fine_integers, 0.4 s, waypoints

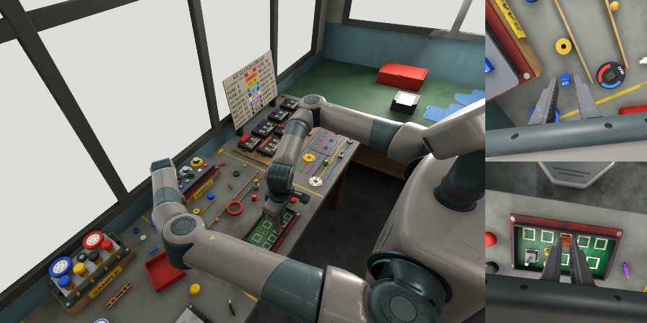R 436 1 64, 0 0 -100, 1 100 0, 14. L 789 158 35, 1 0 -100, -95 31 0, 30. Camera 166 483 907, 47 -56 -69, -81 -59 -7
43644,57,6428,92,31402,1,1371,78886,15841,3514,-18374,25417,-34,2952

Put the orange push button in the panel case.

43706,34,5314,92,31490,-41,0,78880,15826,3518,-18370,25410,-13,2952
